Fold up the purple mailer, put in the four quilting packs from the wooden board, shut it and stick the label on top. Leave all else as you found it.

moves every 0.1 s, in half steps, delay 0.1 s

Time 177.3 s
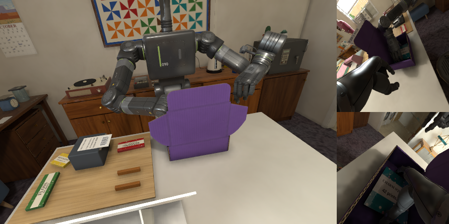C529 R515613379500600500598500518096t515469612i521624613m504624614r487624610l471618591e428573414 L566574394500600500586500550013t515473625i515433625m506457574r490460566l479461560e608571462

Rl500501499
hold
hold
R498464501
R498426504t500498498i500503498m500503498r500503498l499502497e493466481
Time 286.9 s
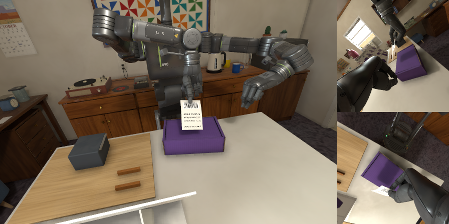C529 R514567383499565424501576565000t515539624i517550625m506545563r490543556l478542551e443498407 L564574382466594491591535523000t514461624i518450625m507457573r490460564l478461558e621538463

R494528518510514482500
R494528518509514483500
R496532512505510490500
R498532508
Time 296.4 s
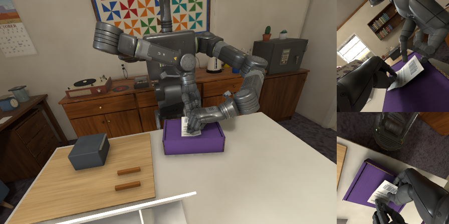C529 R513589392499565424517575564009t515532624i515568624m507544570r490541564l478540557e443507404 L512594373449586499586551503000t513450621i518444627m507455563r490457557l478458551e594556438

R499496498529500499500i500497501m500500502l501500501 Lt502504502i500510497
R500498496528500500500i500497501m500500502 Lt502504501i500509497m500500502r500501501l500501501
R500498496528500500500i500496500m500500502l500500501e492520495 Lt502502500i501511497m500501504r500502503l501501502
R499498494528500500500i500497500m499500502l500499501 Lt502499499i502515495m500500502r500501502
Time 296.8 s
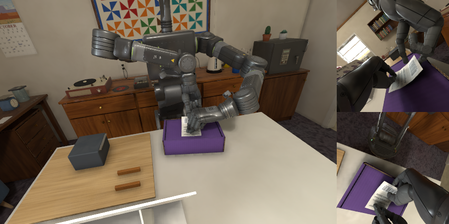C529 R513589393500579438517561578007t515532624i515565625m507543572r490541566l479540558e440512403 L512594373449586498586551503000t513450621i518443627m507456564r490458557l478459552e594556438

R499498494526500501500i500497500 Lt502499499m500500499r500499499l500500499
R499500494526500501500m500500501 Lm500499498r500499498
R498498497523500500500i500497500 Lt502500501i499512496l500500499
R497498499513500499500 Lm500500501r500500501l501500501
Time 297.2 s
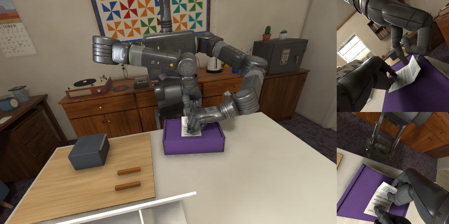C529 R513589392500590456517543589005t516532624i515562625m506543574r490541566l479539559e439517402 L512594373449586498586551503000t513450620i520445627m507455564r490457557l478459552e593556438

R499498505504500500500 Lt502500502
Li499512496m500501502r500501501
R498498504i500501500 Lt502499501i499513496m500500501
Lt503498500i500515495m500500499r500500499
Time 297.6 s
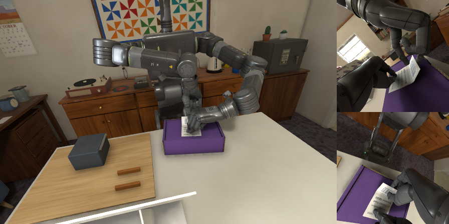C529 R513589393500591458517541590004t516532624i516560625m507543574r490541566l479539559e439518402 L512594373449586498586551503000t513450621i518444627m507456566r490458558l479459553e594556438

Lt503496499i501517494m500499498l500500499
Lr500499498
Lt504496499m500500498l500499499
Ll500499499
R499500498 Lm500500499
Lt504503501i502510497
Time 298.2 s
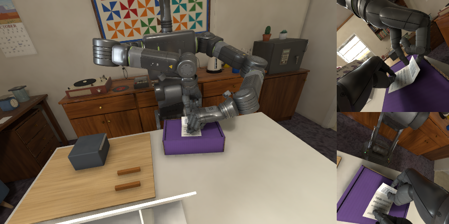C529 R513589393500591458517541589005t516532624i516561625m506543574r490541566l479539559e439518402 L512594373449586499586551503000t511450621i516444627m507455563r490457557l478458551e594556438

Li502509497m500501502r500501501l501501502
Lt503504501i502509498m500501503r500501503
Lt503503500i502511497m500501504r500501503l501501503
Lt503499499i503515496m500500501r500500501l500500501
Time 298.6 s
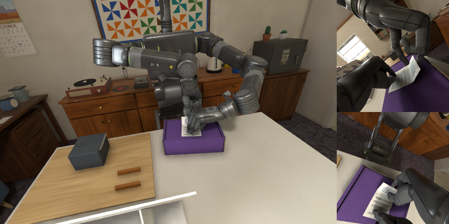C529 R513589392500591458517541590005t516532624i516561625m506543574r490541566l479539559e439518402 L512594373449586498586551503000t512450621i517443627m507456565r490458558l479459553e594556438

R498494508 Lt502499499m500499498r500499498l500500499
R498488520 Lt502501501i500512496
R498484527e499482503 Lm500500499r500500499
R498484527t500499500i500502500 Lt502500501m500501501r500500501
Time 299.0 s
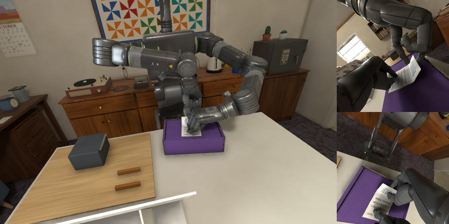C529 R513588395500591458517541589005t516532624i516561625m506543574r490541566l479539559e439516402 L512594373449586499586551503000t512451620i520447626m507455564r490458558l478459552e593556438

R487478529t499493500i499507500 Lt503499501i499511496l500500501
R468468529t499488500i499512500 Lm500500501
R454460528t500488500i500512500 Li500510497m500500501
R449458528i500507500 Lt504498501i500511496
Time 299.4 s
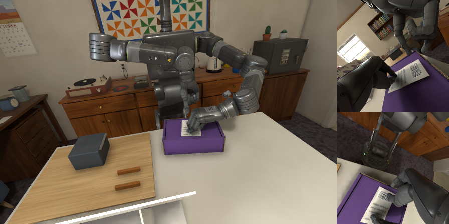C529 R509583400500591458517542589018t515524624i515570625m507543574r490541566l479539559e433512403 L512594373449586499586551503000t511451621i518446626m507456566r490458559l478459553e593556438

R461468521 Lt504496501i500513496m500500499r500500499l501500499
R480484510 Lt505496500i501514495m500499498r500500498
Lm500499498l500499498
Lm500500498
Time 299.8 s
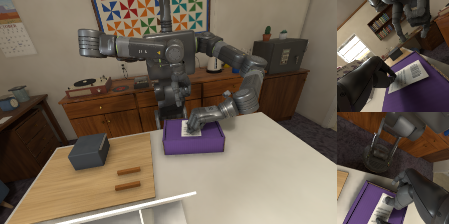C529 R503578404500591458517542589025t515519624i515575625m506543574r490541566l479539559e428510404 L512594374449586498586551503000t511450621i517445627m507455565r490458557l479459552e594556438

hold
R493498500500504500500t500497500i500504500 L498506501r499499499
R473492498500514500500t500495500i500506500e475486508 L497492499m500500499
R451488492500526500500 L496478505
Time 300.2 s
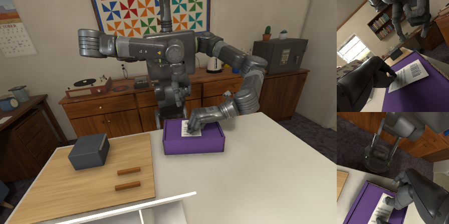C529 R502578404499591458518541589028t515517624i515577625m506543574r490541566l479539559e426509405 L512594373449586499586551503000t511449621i518445627m507455564r490457556l478458551e594556438

R439484492500532500500 L497476525t505496499
R438482493500534500500 L497484549e537488522
R439482495500534500500 L499498549500502500500t505495499
R439484492500534500500 L500506535
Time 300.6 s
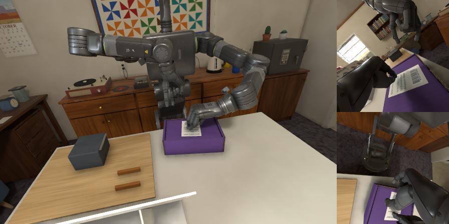C529 R490575401490591459538541583033t515514624i515580625m506543574r490541566l479539559e413507409 L512591379450587499587550503000t510452622i518447626m507455563r489457556l478458551e599554442

R438484491500534500500 L500514516
R439484488500534500500e443494530 L500518504t505496499i500511496
R437484489501534502500e447490532 L501518502t505501501i499506498m500500501r500501501l501501501
R438484491501534502500 L499514503t505502500i500505498m500501503r500501503l501501502
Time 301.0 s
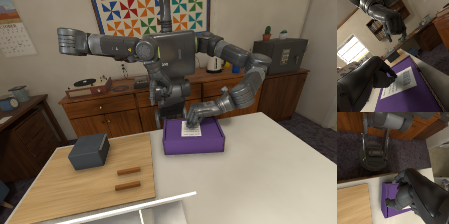C529 R477572400481591463556541572033t515514624i515580625m506543574r490541566l479539559e401506415 L512593382450587499586550502000t510452622i517447626m507455563r489457556l478458551e600556443

R442484493500532500500 L499514503i501506498m500501504r500501504l501501503
R451486492500528500500 Lm500501504r500501503l501501503
R469492495 Lt505500500i502511497m500500502
Lt505498499i503513496m500500499r500500498l500499499
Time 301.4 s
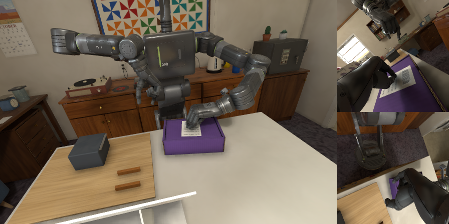C529 R466569398474591468570541559033t515514624i515580625m506543574r490541566l479539559e392507421 L512594382450586498586550502000t510451621i517445626m507456568r490459560l479460555e600556443

Li502512496m500500497l500500498
R500498500498502501500 L499506505t504500501r500499497l500499498
L500492507i498509497r500499499
R499498503500500500500 L499478514t504500501
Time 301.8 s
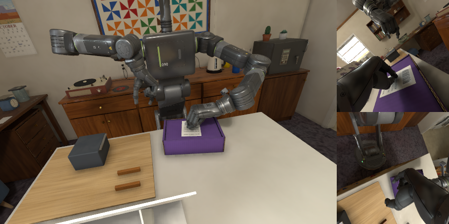C529 R466569398473591468571541557033t515514624i515580625m506543574r490541566l479539559e392507421 L512594382450586499586550502000t510451621i520449626m507456565r490458558l478459553e600556443

L500476535i499507497m500500501r500500501l500500501
L500484554t505500501i499502499m500500502r500501502l501501501
L500498551t506500501i499500500m500500504r500501503l501501503
L500508535t506499501i499500500m500500505r500501504l501501503e518500517
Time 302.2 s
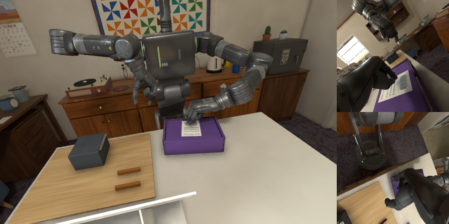C529 R465569398473591468571541558033t515514624i515580625m506543574r490541566l479539559e392507421 L512591387450587499587550502000t509455622i519452625m507456566r490458559l478459553e604555446

L500514516t506500501i499499500m500500505r500501504l500501504e507502508
L501516506t506496500i500505498l500501502
L499516503t506500501i500501500m500500501r500500501l500500501
L499518503t506503501i500498501m500500501r500500501l500500501
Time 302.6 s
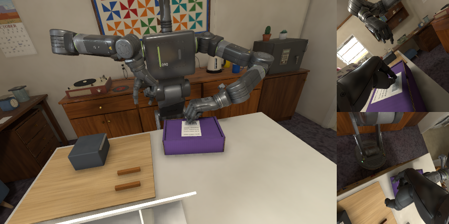C529 R466569398473591468570541558033t515514624i515580625m506543574r490541566l479539559e392507421 L512593392450587499586550502000t509454623i517450625m507456572r490460564l478461557e606555448

Lt505504501
Lt506498499i502508497m499500500r500501500l501500500
Lt506497499i503512496m500500497r500500497l501499497
L495512503
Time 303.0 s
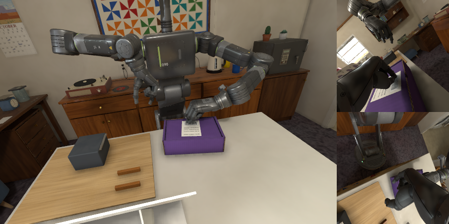C529 R466569398473591468570541558033t515514624i515580625m506543574r490541566l479539559e392507421 L513594392450586498586550502000t509451621i518448626m506456572r490460564l478461558e606556449

Lt505500501i500508497m500500497r500500497
Lt504500501i498506497m500500497r500500497l500500498
Li498506497m500500497r500499498
Lt505499501l500499499
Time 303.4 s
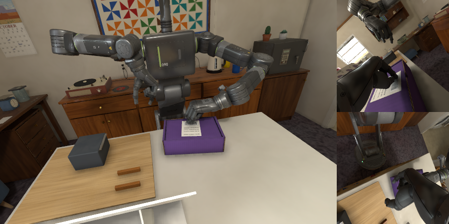C529 R466569398473591468570541558033t515514624i515580625m506543574r490541566l479539559e392507421 L512594392450586499586550502000t510450621i521451625m506456568r490460560l479460555e606556448

R500498500
Li499507497
Lt506499501i499508497
hold
L498506501
L498490501
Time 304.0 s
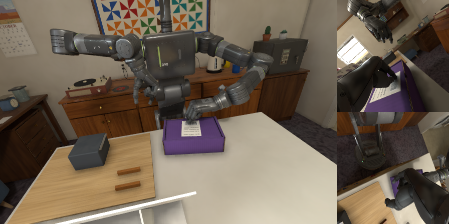C529 R466569398473591468570541558033t515514624i515580625m506543574r490541566l479539559e392507421 L512594392450586499586550502000t508450621i518451625m506456567r490459559l478459554e606556449

L500470500t507500501i500507498
L508446498t507508503i499496501m500501501r500500501l501501501
L525434499499496498500t506522503i498481502m500500502r500501504l500500502e519458505
L557440498500492496500t505533502i498470501m500500502r500500504l500501505e533454520
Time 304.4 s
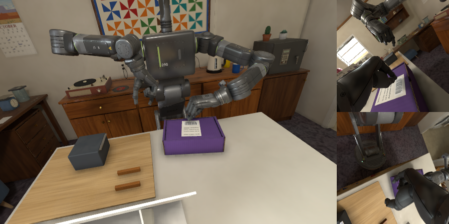C529 R465569397473591468570541558033t515514624i515580625m506543574r490541566l479539559e392507421 L514586391450587498587550503000t510459624i517448626m506456568r490459561l479460555e608551449

L586454499502488492500t505526501i498473500m500500506r500500504l500501504e544458539
L605468500503486489500t502515499i499484499m500500502e547464547
L609474499503486489500m500500504r500500502e543466549
L608478500501488490500r500501501l500501501
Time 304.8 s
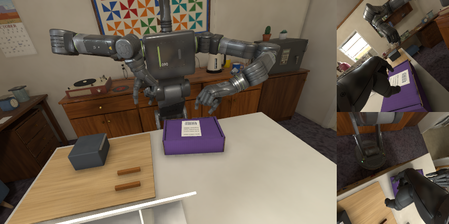C529 R466569398473591468570541558033t515514624i515580625m506543574r490541566l479539559e392507421 L533579391457590495589544512032t515486625i515420626m506456572r490459565l478461559e617543458

L605478500501488490500
L599482498501488490500
L595484499503488489500
L583486499501490490500e517476527
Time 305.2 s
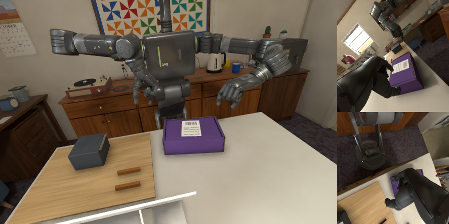C529 R466569398473591468570541558033t515514624i515580625m506543574r490541566l479539559e392507421 L552576390462592492590538519033t515487624i515420626m506456574r490460566l478461560e622541465

L567486499500490493500e512478521
L538490501e506490510
hold
hold
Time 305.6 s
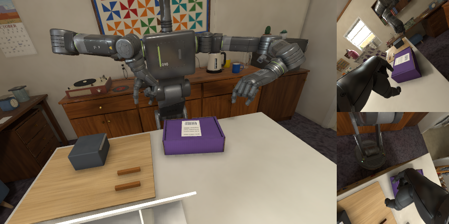C529 R466569398473591468570541558033t515514624i515580625m506543574r490541566l479539559e392507421 L564574390466594491591535524033t515487624i515420626m506456574r490460566l478461560e625537470

hold
hold
hold
L498498504
hold
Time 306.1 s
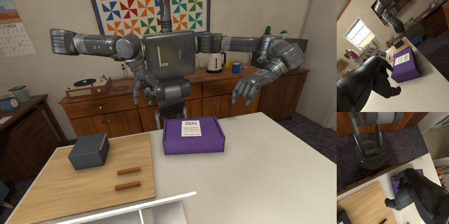C529 R466569398473591468570541558033t515514624i515580625m506543574r490541566l479539559e392507421 L564574389466594491591535524033t515487624i515420626m506456574r490460566l478461560e625537470

hold
hold
hold
hold
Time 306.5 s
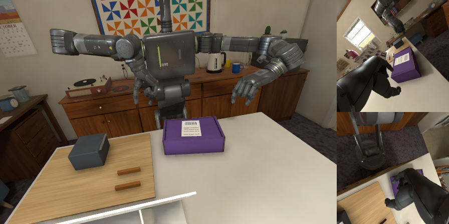C529 R466569398473591468570541558033t515514624i515580625m506543574r490541566l479539559e392507421 L564574390466594491591535524033t515487624i515420626m506456574r490460566l478461560e625537470

hold
hold
hold
hold
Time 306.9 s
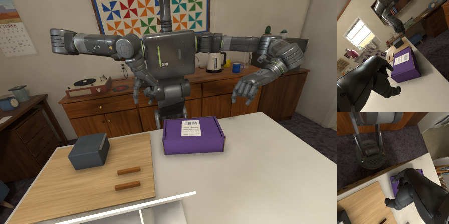C529 R466569398473591468570541558033t515514624i515580625m506543574r490541566l479539559e392507421 L564574390466594491591535524033t515487624i515420626m506456574r490460566l478461560e625537470

done
